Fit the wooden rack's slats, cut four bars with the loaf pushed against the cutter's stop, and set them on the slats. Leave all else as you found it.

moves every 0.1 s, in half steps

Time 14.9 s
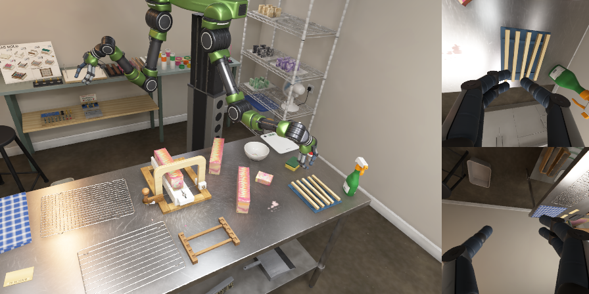C535 R324670632457577452575500434078t500452646i512548647m488548647e400694686 L627716534525597500585478547016t500517645i512484646m488484646e539679589

hold
hold
hold
R502502501 L501504502
R502514501e500516500 L501516502e501514498
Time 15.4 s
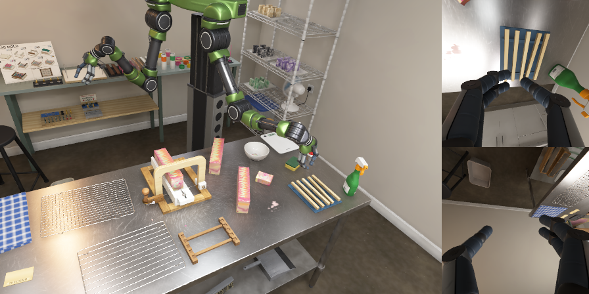C535 R323671632457577452575500434078t500452646i512548647m488548647e400694686 L627717534526597500585477547016t500517645i512484646m488484646e540678589

R501532504e500534500 L501532502e501532498
R499552504e502550501 L499550502e500548500
R497564505e505556505 L499560502e500554500
R499564504e505556505 L499560502e500554500
R499560504e503556503 L499558504e500554500
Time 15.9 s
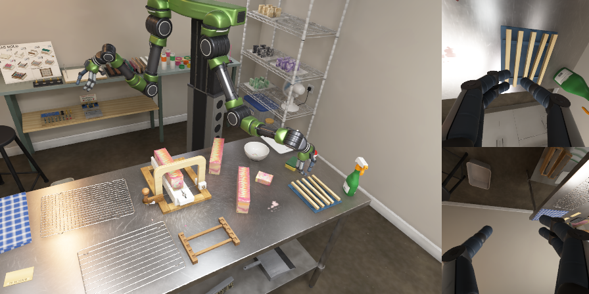C535 R323682632457577452575500434078t500452646i512548647m488548647e401702687 L627728534526597500585477547016t500517645i512484646m488484646e540687589

R501554504e500554500 L501552504e502554499
R501552504e499554498 L501552504e502554499
R501548502e496554495 L501546502e501554498
R499538502e491548490 L499536502e501550498
hold
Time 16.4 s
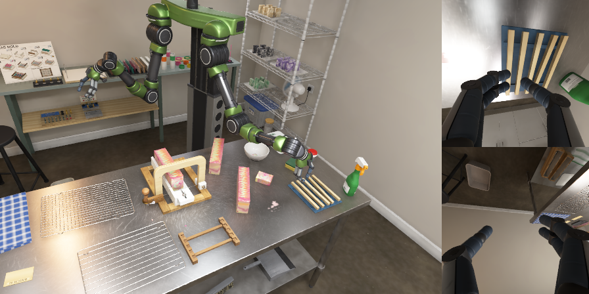C535 R323692632457577452575500434078t500452646i512548647m488548647e401713687 L627738534526597500585477547016t500517645i512484646m488484646e540698589

hold
hold
hold
L501540510
L500576516501502502500
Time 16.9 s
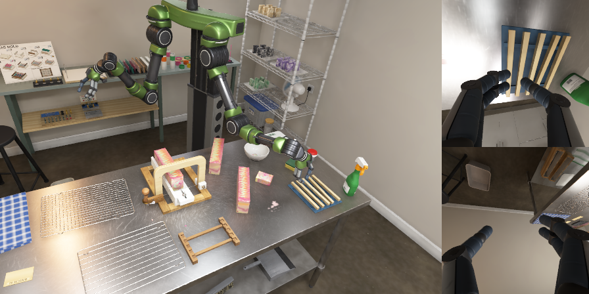C535 R323692632457577452575500434078t500452646i512548647m488548647e400715686 L627741534526597500586477547016t500517645i512484646m488484646e540700589

L499598519
L498590515
L499560511
hold
L499510504
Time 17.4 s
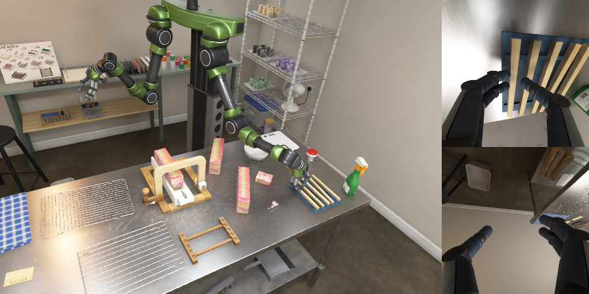C535 R323692632457577452575500434078t500452646i512548647m488548647e400715686 L627755536525597500586478546016t500517645i512484646m488484646e539702591

hold
hold
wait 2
L500510500
L500520500498500499500
L500522500
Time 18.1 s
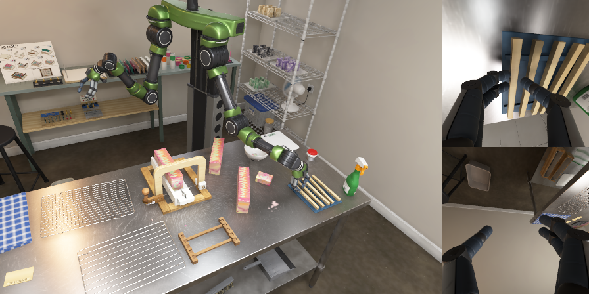C535 R323692632457577452575500434078t500452646i512548647m488548647e400715686 L627757536525597500586478546016t500517645i512484646m488484646e539701591

L499518502
L499512502
L499510502t500496500i500504500m500504500
L501506504t500495500i500505500m500505500
hold
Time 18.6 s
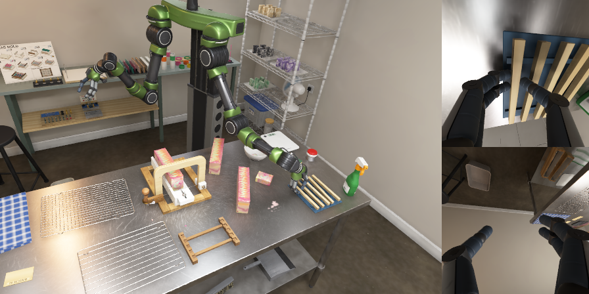C535 R323692632457577452575500434078t500452646i512548647m488548647e400715686 L626760536525597499586478546012t500515646i512485647m488486647e539702591

Lt500501500i500499500m500502500
Lt500494497i500505498m500504498
L501500504t500488494i500509496m500508496
Lt500483492i500513495m500512495
Lt500485493
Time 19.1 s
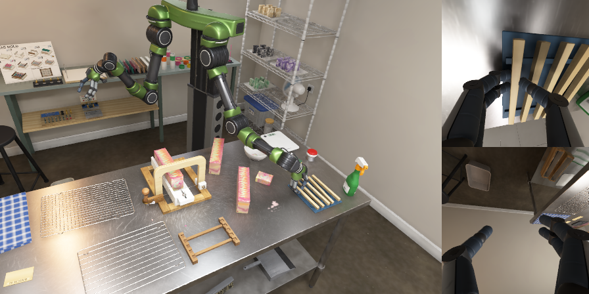C535 R323692632457577452575500434078t500452646i512548647m488548647e400715686 L627760536525597499586478546009t500513644i512486646m488487646e539702591

Lt500486494
Lt500487495
Li500513495
hold
hold
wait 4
